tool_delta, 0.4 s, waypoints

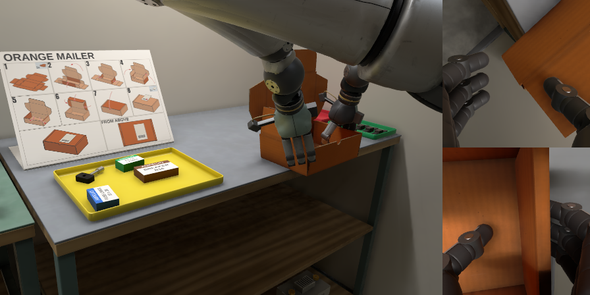R 357 342 1064, -9 95 29, 75 -13 64, 50, tips 0 -34 145, 23 34 146, 0 34 146, -23 33 146. L 195 277 821, 31 79 53, -8 -53 84, 58, tips 0 39 144, 23 -36 147, 0 -37 147, -23 -37 146. Base. Camera 367, 2 33 94, 100 -5 0

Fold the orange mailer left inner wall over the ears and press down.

R496498512497499499514t500487502i500500500m500500500r500500500 L495533541504490587480t500495501i500504500m500505500r500504500 B500500500
